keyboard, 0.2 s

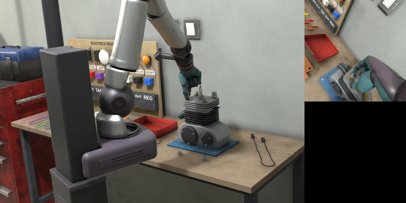R 110 432 1674, -1 100 -1, 34 1 94, 15, tips 15 26 124, 15 68 125, 6 43 74, -10 40 66, -21 39 59. Base. Camera 1451, -2 26 97, 100 7 0

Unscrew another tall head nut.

> e9 x1
